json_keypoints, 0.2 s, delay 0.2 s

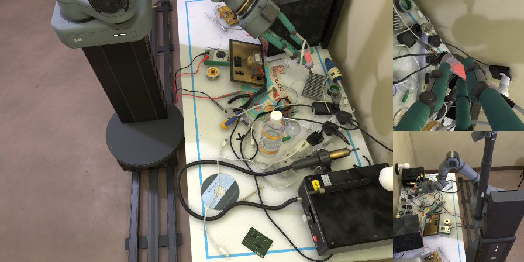R 304 630 1000, 43 72 -55, -23 68 70, 24. Base. Camera 926 340 1671, -52 -4 -85, 7 99 -9
{"arm": {"points": [253.2, 544.0, 1066.3, 309.4, 615.1, 984.6, 299.1, 645.0, 1015.6]}, "base": [0.0, 0.0, 0.000]}

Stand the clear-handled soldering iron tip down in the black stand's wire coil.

{"arm": {"points": [241.6, 578.0, 1024.8, 303.2, 667.9, 973.6, 295.1, 679.4, 987.9]}}
